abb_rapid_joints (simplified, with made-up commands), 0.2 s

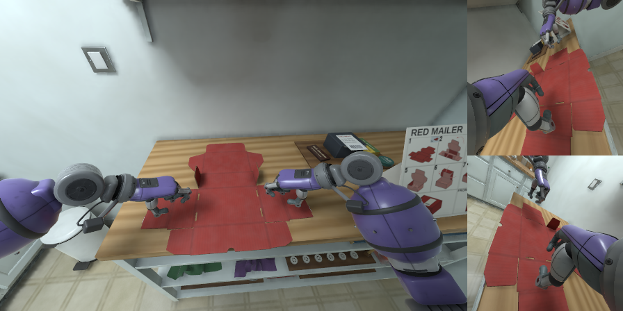R joints 35 33 -1 119 72 -87 -36, 427 -167 80, 8 15 -98, 42 89 17, 22, tips 17 21 106, 17 73 108, 6 43 74, -10 40 66. L joints 69 68 -59 121 88 -43 -24, 425 144 80, 8 -16 -98, -42 89 -18, 22, tips 17 -21 107, 17 -73 108, 6 -44 75, -10 -40 66. Torso joints 453. Base. Head -4 40. Camera 161 -6 488, 76 -5 -64, -7 -100 0
T_ROB_R: MoveAbsJ [35.2,33.3,-1.2,119.1,71.9,-87.3,-36.0], v10, fine, tool0;
T_ROB_R: g_MoveTo 22.3;
T_ROB_R: Set_thumb [16.5,21.0,106.5];
T_ROB_R: Set_index [16.7,73.2,108.0];
T_ROB_R: Set_middle [6.4,43.4,74.2];
T_ROB_R: Set_ring [-9.9,40.5,66.2];
T_ROB_L: MoveAbsJ [68.8,67.9,-58.9,120.8,87.8,-43.4,-23.5], v10, fine, tool0;
T_ROB_L: g_MoveTo 22.2;
T_ROB_L: Set_thumb [17.1,-21.2,106.8];
T_ROB_L: Set_index [16.7,-72.8,108.0];
T_ROB_L: Set_middle [6.1,-43.8,74.5];
T_ROB_L: Set_ring [-9.9,-40.1,66.0];
Set_torso [453.0];
Set_base [0.0,0.0,0.0];
Set_head [-4.1,40.0];

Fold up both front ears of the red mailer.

T_ROB_R: MoveAbsJ [24.5,34.7,4.1,123.8,73.3,-85.2,-39.2], v300, fine, tool0;
T_ROB_R: g_MoveTo 23.6;
T_ROB_R: Set_thumb [16.5,19.4,106.5];
T_ROB_R: Set_index [16.7,73.6,108.0];
T_ROB_R: Set_middle [6.4,43.5,74.7];
T_ROB_R: Set_ring [-9.9,40.5,66.3];
T_ROB_L: MoveAbsJ [62.8,74.0,-60.4,125.7,86.7,-36.9,-25.2], v300, fine, tool0;
T_ROB_L: g_MoveTo 24.2;
T_ROB_L: Set_thumb [17.0,-19.6,106.8];
T_ROB_L: Set_index [16.7,-72.9,108.0];
T_ROB_L: Set_middle [6.1,-43.8,74.6];
T_ROB_L: Set_ring [-10.0,-40.1,66.1];
Set_base [-0.1,-0.2,0.0];
